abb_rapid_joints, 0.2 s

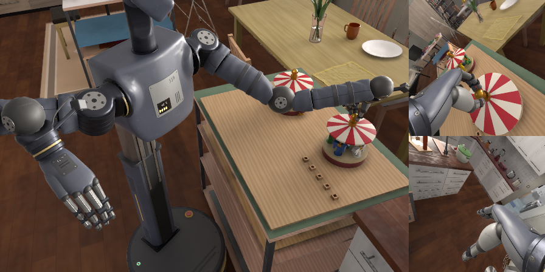R joints 68 124 -36 132 112 -71 20, 304 -408 1329, 0 0 -100, 100 0 0, 96, tips 15 -12 123, 21 106 124, 4 106 125, -13 107 122, -28 104 102. L joints 61 12 32 48 -61 -111 91, 552 541 1077, 0 0 -100, 73 -69 0, 23, tips 15 -28 125, 24 -65 126, 7 -66 126, -10 -41 66, -22 -39 60. Torso joints 848. Base. Camera 796 -569 1903, -51 54 -67, 76 65 -5
T_ROB_R: MoveAbsJ [67.6,123.8,-36.0,132.4,111.6,-70.8,19.8], vmax, fine, tool0;
T_ROB_R: g_MoveTo 96.0;
T_ROB_R: Set_thumb [14.9,-12.0,123.1];
T_ROB_R: Set_index [21.1,105.6,124.2];
T_ROB_R: Set_middle [3.9,106.3,125.3];
T_ROB_R: Set_ring [-12.6,106.7,121.6];
T_ROB_R: Set_little [-28.2,104.4,102.2];
T_ROB_L: MoveAbsJ [60.6,11.7,31.5,48.4,-61.2,-111.2,91.1], vmax, fine, tool0;
T_ROB_L: g_MoveTo 22.6;
T_ROB_L: Set_thumb [15.1,-27.7,125.0];
T_ROB_L: Set_index [23.6,-64.9,125.6];
T_ROB_L: Set_middle [6.5,-65.6,125.7];
T_ROB_L: Set_ring [-9.9,-40.6,65.8];
T_ROB_L: Set_little [-21.5,-39.1,59.6];
Set_torso [847.6];
Set_base [0.0,0.0,0.0];

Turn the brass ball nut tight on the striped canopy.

T_ROB_R: MoveAbsJ [67.5,123.7,-35.8,132.5,111.6,-70.8,19.9], vmax, fine, tool0;
T_ROB_L: MoveAbsJ [53.2,9.7,28.8,62.4,-57.2,-105.8,72.3], vmax, fine, tool0;
T_ROB_L: g_MoveTo 6.6;
T_ROB_L: Set_thumb [16.2,-38.7,121.3];
T_ROB_L: Set_index [23.1,-62.0,123.9];
T_ROB_L: Set_middle [6.0,-61.7,123.1];
T_ROB_L: Set_ring [-9.9,-40.6,62.8];
T_ROB_L: Set_little [-20.5,-39.1,56.6];
Set_base [0.1,0.0,0.0];
